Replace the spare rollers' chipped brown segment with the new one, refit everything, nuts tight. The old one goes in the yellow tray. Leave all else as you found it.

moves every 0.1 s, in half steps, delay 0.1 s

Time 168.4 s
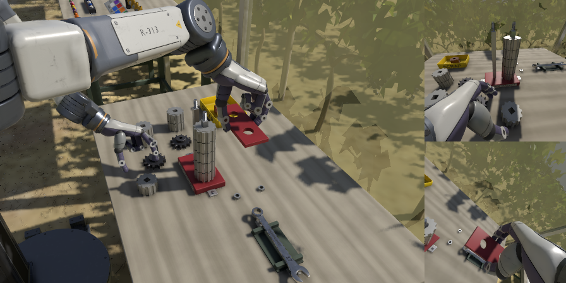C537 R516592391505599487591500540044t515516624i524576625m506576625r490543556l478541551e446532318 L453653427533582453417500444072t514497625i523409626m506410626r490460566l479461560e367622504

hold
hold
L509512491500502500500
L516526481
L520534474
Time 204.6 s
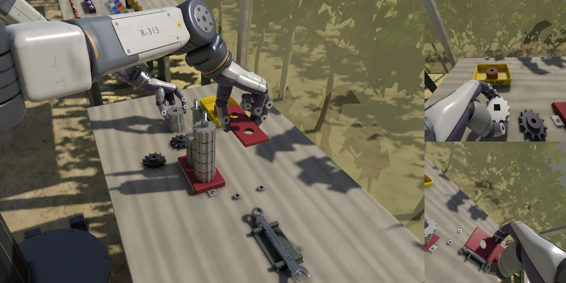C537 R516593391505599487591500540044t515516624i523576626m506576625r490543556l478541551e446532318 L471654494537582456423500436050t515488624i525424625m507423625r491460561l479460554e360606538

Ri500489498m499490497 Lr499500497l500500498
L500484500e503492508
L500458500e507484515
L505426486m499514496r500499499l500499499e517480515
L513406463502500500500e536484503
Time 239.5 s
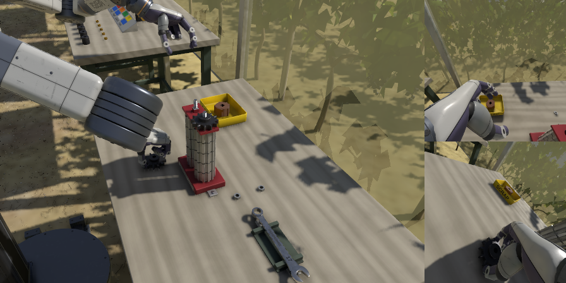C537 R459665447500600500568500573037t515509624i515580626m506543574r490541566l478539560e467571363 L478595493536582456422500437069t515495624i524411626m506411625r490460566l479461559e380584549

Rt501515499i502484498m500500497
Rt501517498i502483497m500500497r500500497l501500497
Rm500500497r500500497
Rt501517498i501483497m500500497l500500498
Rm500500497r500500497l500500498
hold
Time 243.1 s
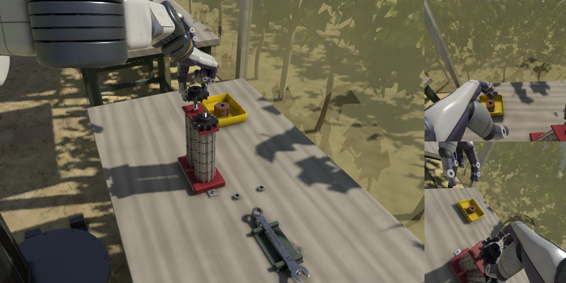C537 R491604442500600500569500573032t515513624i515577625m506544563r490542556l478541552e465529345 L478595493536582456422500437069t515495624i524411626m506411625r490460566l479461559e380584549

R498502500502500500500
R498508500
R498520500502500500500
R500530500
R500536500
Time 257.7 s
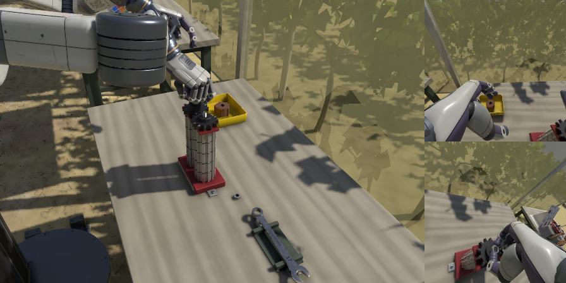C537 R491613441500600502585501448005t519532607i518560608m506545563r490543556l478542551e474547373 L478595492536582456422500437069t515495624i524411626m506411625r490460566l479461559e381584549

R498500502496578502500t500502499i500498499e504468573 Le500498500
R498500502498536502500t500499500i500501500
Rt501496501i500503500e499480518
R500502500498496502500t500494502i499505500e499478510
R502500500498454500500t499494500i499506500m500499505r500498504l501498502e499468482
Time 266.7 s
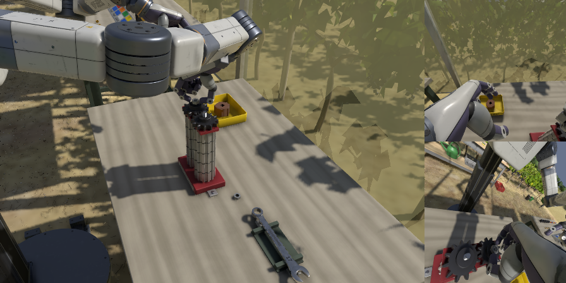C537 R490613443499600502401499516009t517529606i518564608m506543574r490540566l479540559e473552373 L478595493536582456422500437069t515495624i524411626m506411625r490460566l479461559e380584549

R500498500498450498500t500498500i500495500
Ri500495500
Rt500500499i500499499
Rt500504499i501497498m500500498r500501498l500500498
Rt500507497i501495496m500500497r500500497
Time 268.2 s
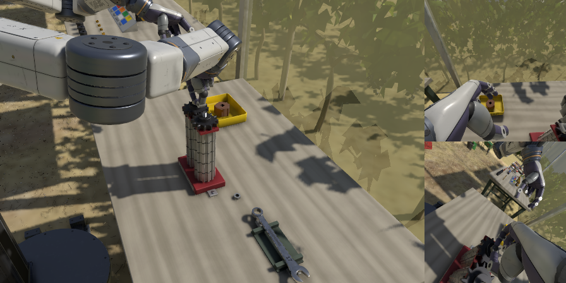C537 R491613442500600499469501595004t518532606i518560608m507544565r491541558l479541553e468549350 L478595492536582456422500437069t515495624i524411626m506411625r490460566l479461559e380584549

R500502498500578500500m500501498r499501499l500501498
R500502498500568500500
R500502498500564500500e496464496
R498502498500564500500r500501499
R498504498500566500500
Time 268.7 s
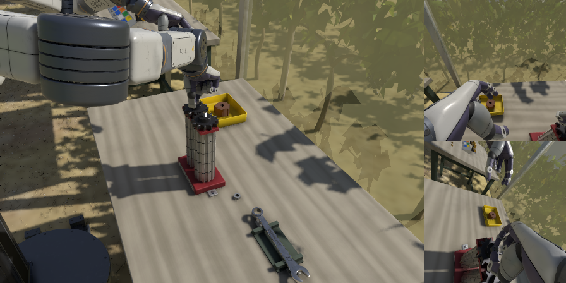C537 R492613442500600499532501595005t518533606i519560608m507544563r490542557l478542551e465539343 L478595493536582456422500437069t515495624i524411626m506411625r490460566l479461559e380584549

R498504498500568500500e504504506
R498504498500572500500
R498504498500588500500
R498502498500604500500e524522552
R498502500500616500500
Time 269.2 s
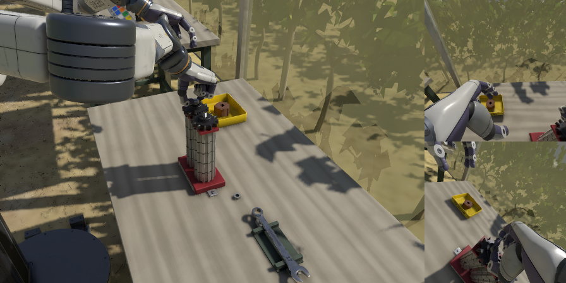C537 R491613441500600500588500548004t518533606i519560608m507545563r490542556l478542551e468541349 L478595493536582456422500437069t515495624i524411626m506411625r490460566l479461559e381584549

R498504500500620500500e534516599
R498504500498624502500
R498504502498624502500e523520610
R498504502498624502500e516518608
R498504502498618502500t501505498i501493497r500501500e510488603
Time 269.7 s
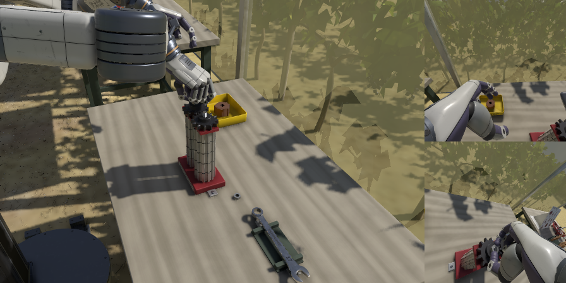C537 R491613441500600501591500459004t517533606i519560608m507545563r490542556l478542551e473545368 L478595493536582456422500437069t515495624i524411626m506411625r490460566l479461559e380584549

R498502502496582502500t500502499i500497499e504478573
R500502502496540502500t500499500i500501500r500499500
R500502500498512502500t500496501i500503500r500499500
R500502498500500502500t500494501i500505499
R500502498500458502500t500493502i499506500m500499505r500499502l500499501
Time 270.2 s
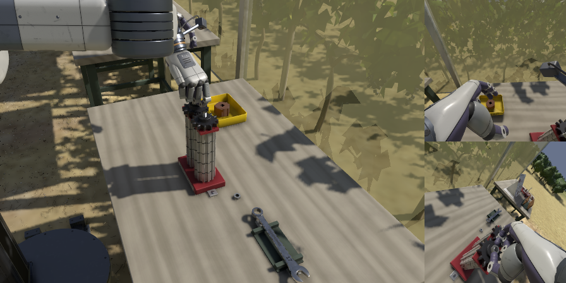C537 R490613441500600500562500422009t517529607i519563608m507545563r490542556l478542551e474543382 L478595493536582456422500437069t515495624i524411626m506411625r490460566l479461559e380583549

R502500500500410500500t500498500i499504500m500498507r500499506l500498505e497470442
R500500498500382500500m500498507l500499504
R500498498500378500500m500500506l501499506e486472401
R502498498500378500500m500501504r500500502
R502500500500378500500m500501503r500500502l501499504e474482396
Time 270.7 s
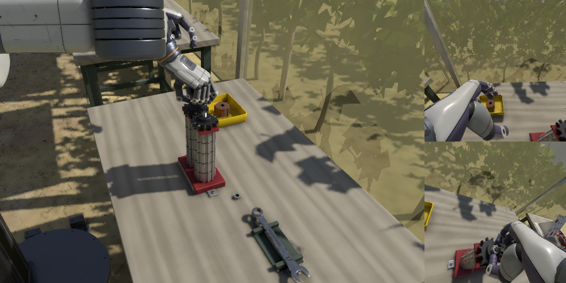C537 R491613441500600500600500490013t517527607i518567608m507543572r490541562l479540556e473538368 L478595493536582456422500437069t515495624i524411626m506411625r490460566l479461559e381584549

R502502500500382500500r500500502l500500502
R502498502502386500500r500500502e470480421
R502500502502404500500r500500502l500500501e478472454
R504498502502422500500
R502500502502438502500r500499501
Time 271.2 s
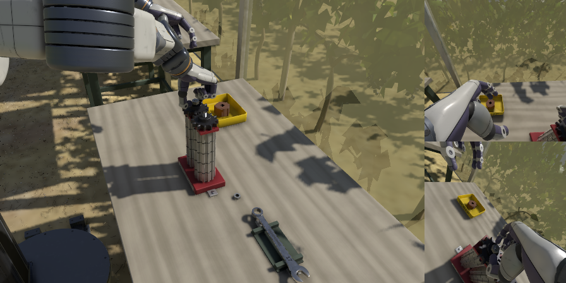C537 R491614441501600499567500574013t517527607i518567608m507543574r490541565l479539559e467533348 L478595492536582456422500437069t515495624i524411626m506411625r490460566l479461559e380584549

R502500500502442502500e496468504
R502498500502444500500e499482508
R504498502500446498500e500514494
R502500502500448500500e503550488
R500502502500448500500e501566482
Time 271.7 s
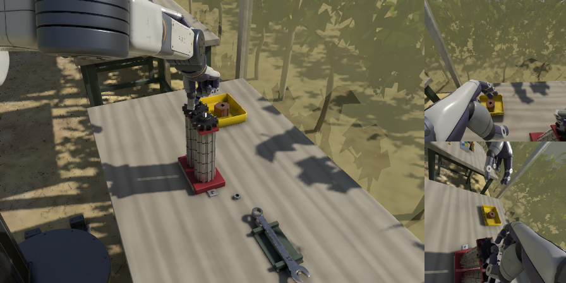C537 R491613442500600499524500597013t517527607i518567608m507543574r490540566l479539560e466528348 L478595493536582456422500437069t515495624i524411626m506411625r490460566l479461559e380584549

R500500500500446500500e503572490
R500500502500432500500e507580507 Le500498500
R500500502500414500500
R498502502502398500500
R498500504502386500500
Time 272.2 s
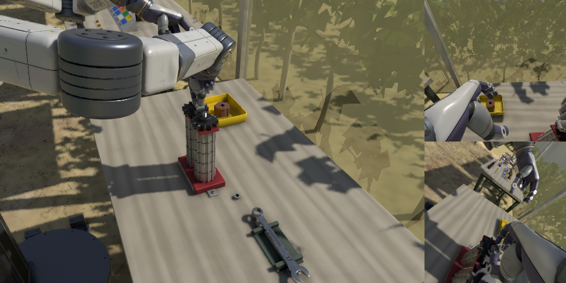C537 R491613442500600499467501594013t517527607i518567608m507543574r490540566l479539560e467546348 L478595492536582456422500437069t515495624i524411626m506411625r490460566l479461559e380584549

R498500504500380500500
R498500502500378500500e525508612
R498500502498376500500t500505500i500494500
R498500500498376498500
R498500500498398498500e505492589
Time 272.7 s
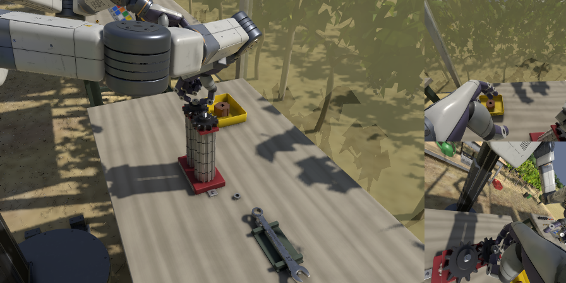C537 R491613443499600501402499520009t517529607i518564608m507543574r490540566l479539560e473551372 L478595493536582456422500437069t515495624i524411626m506411625r490460566l479461559e381584549

R500500498498442498500t501498499i501494499
Ri501494499
Rt500499499i500498499
R502500498498500500500t500503498i501496497m500500499r500501498l500500498
Rt500507498i501494496m500500497r500500497
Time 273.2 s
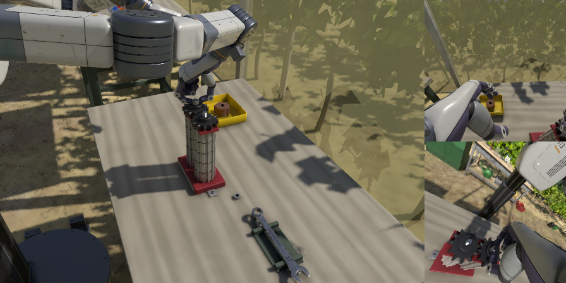C537 R490613443500600501401500485007t518529606i518560608m507543574r490540566l479539560e474550383 L478595492536582456422500437069t515495624i524411626m506411625r490460566l479461559e380584549

Rl501500497
R502500500500504498500t501507498i502491496m500500497r500500497
R502500500500542498500m500500497r500500497l501501497
R504502500500586500500m500500497e498504430
R504502498500614500500t500506497m500500497r500500497l500500498
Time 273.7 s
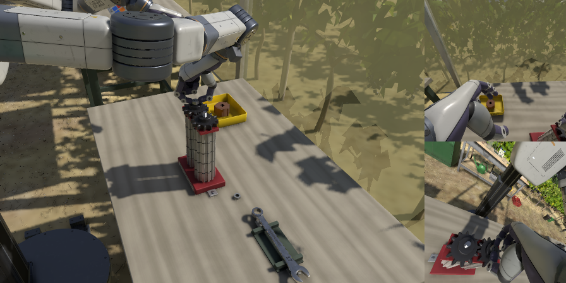C537 R491613443500600500401500511004t519532606i519560608m507543569r491540561l479540555e474551377 L478595493536582456422500437069t515495624i524411626m506411625r490460566l479461559e380584549

R504502496500622500500m500500497l500500498
R502502496500624500500m500500497r500501497l500500498e477494384
R502502496502622500500
R502502496502612500500m500501497l500501498e471476407
R500502496502604500500r499501499e475462430
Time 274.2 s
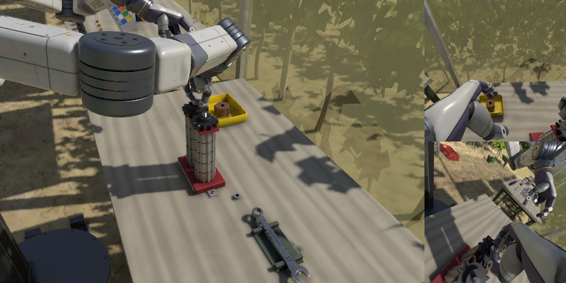C537 R491613442501600500457501591004t518533606i519560609m507544565r491541558l479540553e469549351 L478595493536582456422500437069t515495624i524411626m506411625r490460566l479461559e380584549

R500502496500594500500
R498502496500580500500
R498502498500570500500r500501499l500501499
R498502498500566500500
R496504498500568500500e496492494
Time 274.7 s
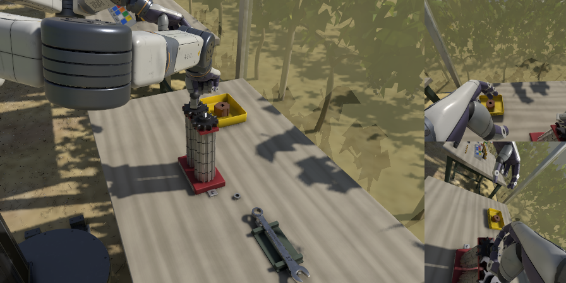C537 R492613442500600499525501597004t518533606i519560609m507545563r490542556l478542551e465539344 L478595493536582456422500437069t515495624i524411626m506411625r490460566l479461559e381584549

R496504498500572500500
R496504498500574500500
R496502498500580500500
R498502500500592498500
R496502500500606498500e525522558
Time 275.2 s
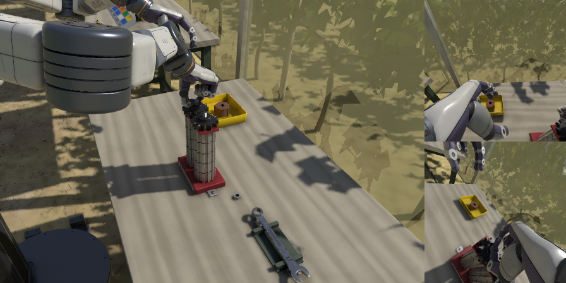C537 R491613441499600500574501567004t518533606i519560609m507545563r490542556l478542551e465542344 L478595493536582456422500437069t515495624i524411626m506411625r490460566l479461559e380584549

R496502500500616498500
R498502502498622500500e534520603
R498502502498622500500
R498502502498622500500e521524610
R498504502498622500500e515500610
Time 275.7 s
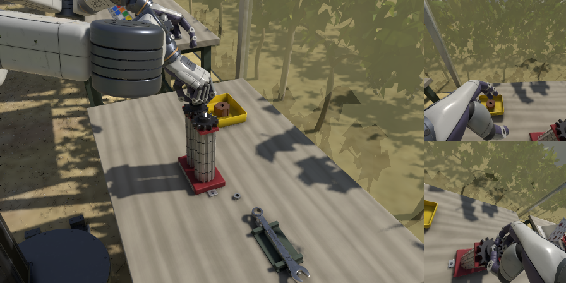C537 R491613441500600501594501465004t518533606i519560609m507545563r490542556l478542551e473549368 L478595493536582456422500437069t515495624i524411626m506411625r490460566l479461559e381584549

R498504504498614500500t500504498i500493496r500501500e510468605 Le500500500
R500502502496576500500t500501499i500498499r500501500e506460573
R500502502t500499500i500501500r500499500
R500502500498508502500t500496501i500503500r500499500e499482512
R500500498500492500500t500494501i500506500m500500501
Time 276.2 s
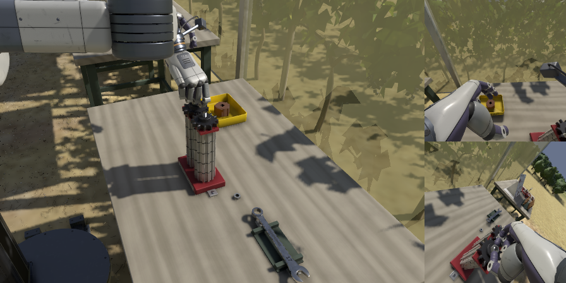C537 R490614441500600500562500422006t518532606i518562609m507545563r490542556l478542551e474543383 L478595493536582456422500437069t515495624i524411626m506411625r490460566l479461559e381584549

R502500498500450500500t500493501i500506499m500499505r500499502l500499501e498468474
R502500500500404500500t500497500i500504499m500498507r500499506l501498505
R502498498500380500500i499501499m500499507r500499505l500498504
R502498498500376500500t500502500m499500506l501498504
R502500498500376500500i499499500r500500502l500499505
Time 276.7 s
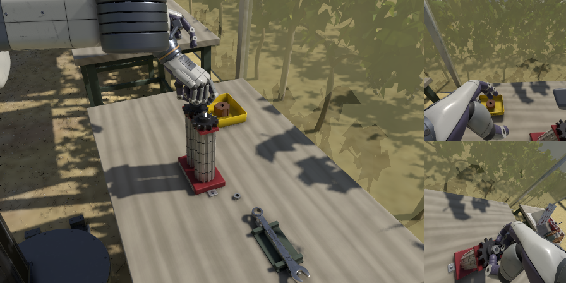C537 R491614441500600500596500473014t518526607i518567608m507543570r490541561l478540555e473537373 L478595493536582456422500437069t515495624i524411626m506411625r490460566l479461559e381585549

R502500500500378500500m500501503r500500502e473490391
R502500502502382500500
R502500502502388500500r500500502e472482428
R502500500502406500500r500500502
R504498500502426500500
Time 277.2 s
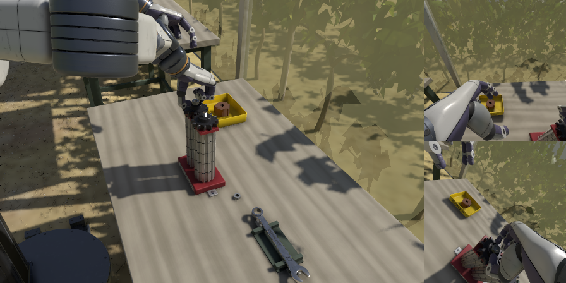C537 R491614441500600499569501572012t518528607i517567608m507544574r490541564l478539559e466533348 L478595492536582456422500437069t515495624i524411626m506411625r490460566l479461559e380584549

R502500502502438500500r500500502
R502500502502440500500
R502500502500444500500
R504498502500446500500e502524496
R502500502500446500500e503554490
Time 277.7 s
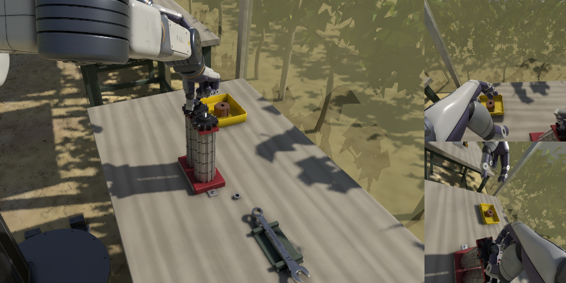C537 R491614442500600499526501597012t518528607i517567608m507544574r490540566l478539559e466531347 L478595493536582456422500437069t515495624i524411626m506411625r490460566l479461559e381584549

R500502500500444500500e501570486
R498500500500438500500e504572498
R498500500500422500500e509578519
R498500502500406500500
R500500504502390500500
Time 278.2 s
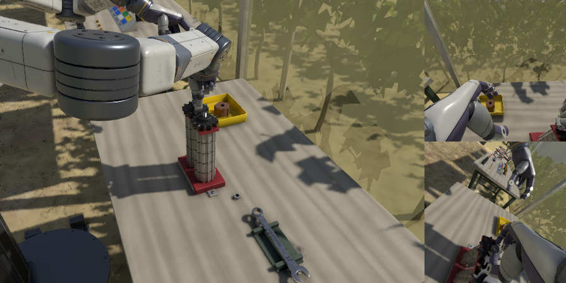C537 R491614442500600499467501594012t518528607i517567608m507544574r490540566l478539559e468549349 L478595492536582456422500437069t515495624i524411626m506411625r490460566l479461559e381584549

R500500504502382500500
R498502504500378500500e529512613
R496500502498378500500t500505500i501495500
R496498502498376498500e517494618
R498500500498382498500i501495500
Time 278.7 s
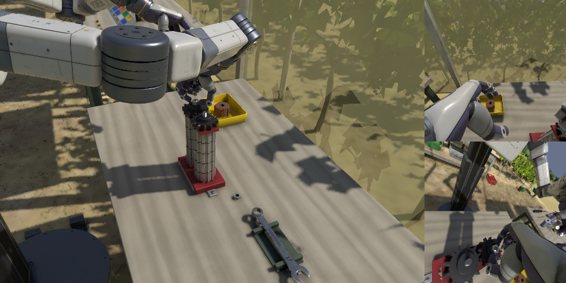C537 R491614443500600501402500521008t518530607i518563608m507544574r490541566l478539559e473552374 L478595493536582456422500437069t515495624i524411626m506411625r490460566l479461559e380584549

R500500500498418500500t499498499i500495500
R500500500498462500500t500497499i500495500
Rt500498499i500500499
Rt500503499i500498498m500500499r500500499l501500499
R502500498498500498500t500506498i501495497m500500497r500500497l501500497
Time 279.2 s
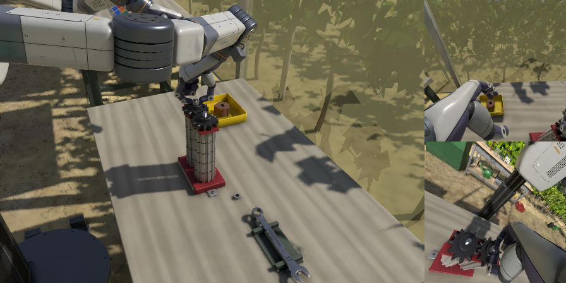C537 R490614443499600501401499484008t517529606i518560608m507544574r490541566l478539559e474552383 L478595493536582456422500437069t515495624i524411626m506411625r490460566l479461559e380584549

Rt500508498i501493497
R502500500t501506498m500500497r500500497
R502502500500522500500t501507497i502492496m500500497r500500497l501500497e501496486
R504502500500564500500t501507497i502491496m500500497
R504502498500602500500m500500497r499500497e495500411
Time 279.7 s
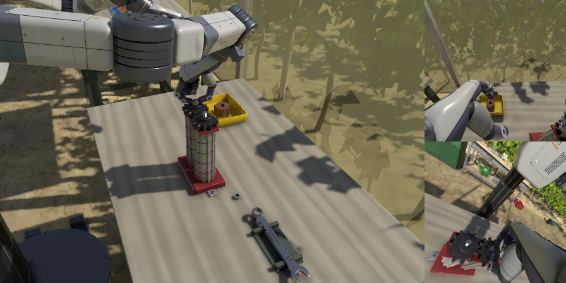C537 R490613443500600500400500502004t518532606i519560608m507544569r491540561l480539555e474552380 L478595493536582456422500437069t515495624i524411626m506411625r490460566l479461559e380584549

R504502498500620500500m500500497r499500497l500500498
R504502496500624500500m500500497
R502502496500624500500t500506497m500500497r500501497l500501498e473496386
R502502496502618500500
R500502496502608500500m500501498l500501499e471468413
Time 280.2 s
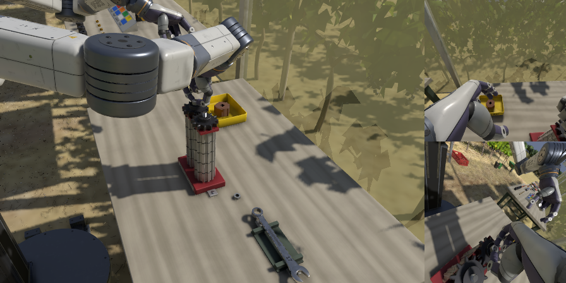C537 R491613443501600499442501581004t518533606i519560608m507544565r490541558l479540552e471551358 L478595493536582456422500437069t515495624i524411626m506411625r490460566l479461559e380584549

R500504496502598500500
R500504496500586500500m500501498r500501499l500501499e485456459
R498504498500574500500
R498504498500568500500
R498504498500564500500r499501499l500501500e496466496
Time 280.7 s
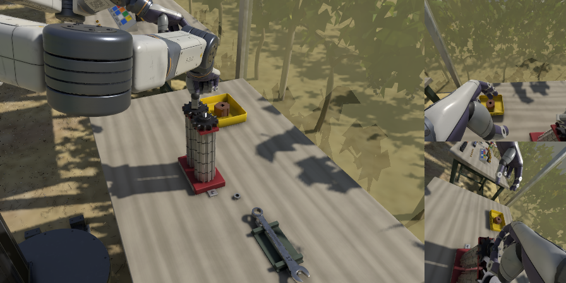C537 R492613442500600499519500598005t518533606i519560608m507545562r490542556l478541551e465541343 L478595493536582456422500437069t515495624i524411626m506411625r490460566l479461559e380584549

R496504498500564500500
R496504498500566500500
R496504498500568500500
R496504498500576500500e510516521
R496504500498592500500
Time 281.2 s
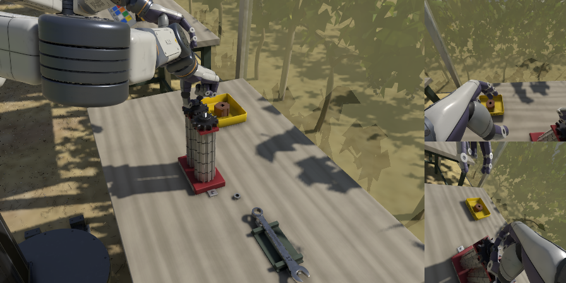C537 R491614441500600500570500571005t518533606i519560608m507545562r489542556l478542551e466540345 L478595493536582456422500437069t515495624i524411626m506411625r490460566l479461559e381584549

R496504500498606500500
R496502500500616500500e531518585
R496502502500620500500
R496502502498622500500e527522611
R498502502498624500500e521524614
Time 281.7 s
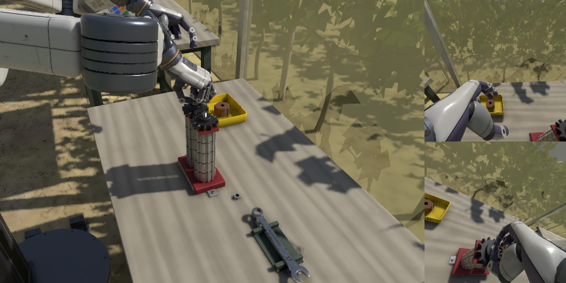C537 R491614441500600501599501483005t518533606i519560608m507545562r489542556l478542551e472545364 L478595492536582456422500437069t515495624i524411626m506411625r490460566l479461559e381584549

R498504504498624500500e513508611
R498502504496608500500t501504498i501494497e508482597 Le498504500
R500502504498568502500t500501500i500498500e505472565
R500502502498528500500t500498500i500501500e500478530
R500502500498508502500t500495502i499504500e499480512
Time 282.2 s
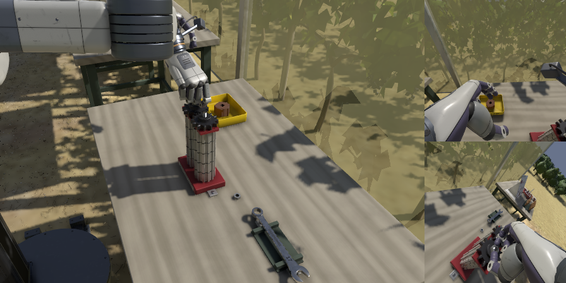C537 R490614441500600501563500422005t517533606i519561609m507545562r489542556l478542551e474543382 L478595493536582456422500437069t515495624i524411626m506411625r490460566l479461559e380584549

R500502500498488502500t500494501i499507499m500500501r500500501l500500501 Le500502500
R502500500500444500500t500494500m500499505r500500503l501498503
R502498500500400500500t500499499m500498507r500499503l501497504
R500502496500380500500i499500500m500498507r500498507l501498506
R502500496500378500500m500500506
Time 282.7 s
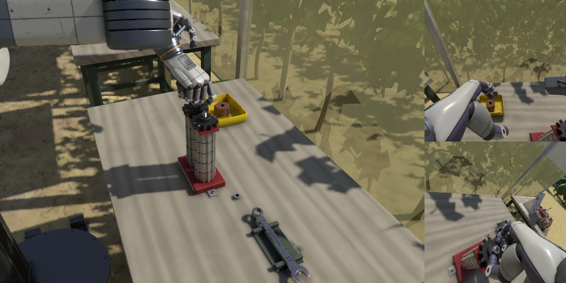C537 R491614441500600500594500466013t517527606i518568608m507543569r490541560l479539555e473537372 L478595493536582456422500437069t515495624i524411626m506411625r490460566l479461559e380584549

R502500498500378500500i500499500m500500505r500500504
R502500502500378500500r500500502l500500502e472486395
R502498502502380500500r500500502
R502498500502390500500e472480428
R502498500502408500500
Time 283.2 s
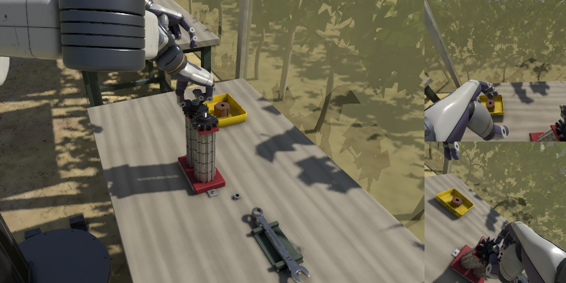C537 R491614441500600499579501561012t517527606i517567608m507543574r490540565l478539559e467534350 L478595493536582456422500437069t515495624i524411626m506411625r490460566l479461559e380584549

R502500502502426500500
R502500502502438500500
R502500502502442500500
R502498502502444500500e500490504
R502498502500444500500e501526492
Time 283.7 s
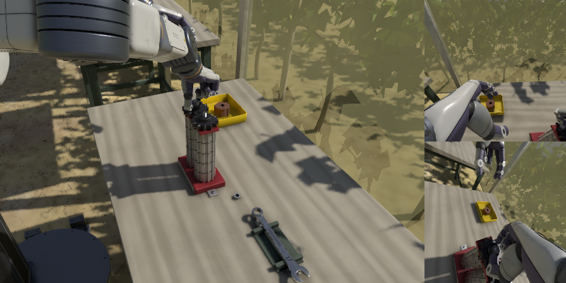C537 R491614442500600500538500592012t517527606i517567608m507543574r490540566l478539559e466529347 L478595493536582456422500437069t515495624i524411626m506411625r490460566l479461559e380584549

R502500500500446500500e501554486
R500502500500446500500e501566486
R500500502500440500500e506572500
R498500502500422500500e509580517
R498500502500406500500
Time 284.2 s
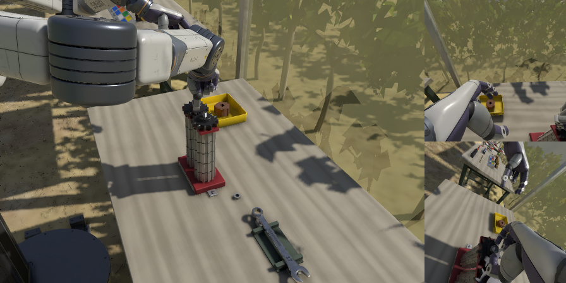C537 R492614442500600499491501600012t517527606i517567608m507543574r490540566l478539559e466541346 L478595492536582456422500437069t515495624i524411626m506411625r490460566l479461559e381584549

R498502502502390500500
R500500504502382500500
R498502504500378500500e527512611
R498500502498376500500t500504500i500495500
R498498502498376498500t500505500e517494620
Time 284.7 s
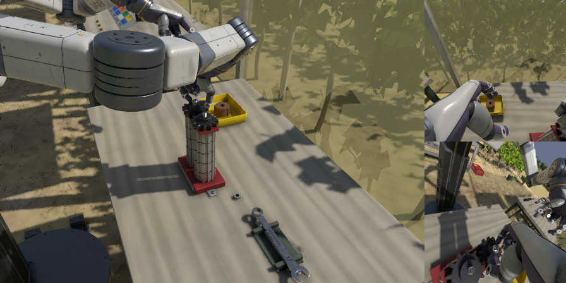C537 R491614443500600501413499550012t517527606i517567608m507543574r490540566l478539559e472552363 L478595492536582456422500437069t515495624i524411626m506411625r490460566l479461559e381584549

R498500500498382498500i500495500
R500500500498418498500t500498500i501495500
R500500498i501495500
Rt500498499i500499499
Rt500503499i500497498m500500499r500500499
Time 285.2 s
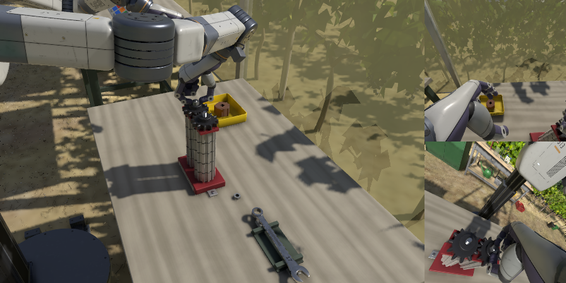C537 R490614443500600501401500485008t517529607i518560609m507543574r490540566l478539559e474552383 L478595493536582456422500437069t515495624i524411626m506411625r490460566l479461559e380584549

R502500500498500500500t501507497i501495496m500500497r500500497l501500497
Rt501507497i502493496
R502500502m500500497r500500497
Rt500506498i501491496m500500497r500500497l501501498
R502500500500520500500m500500497l501501498e499496484
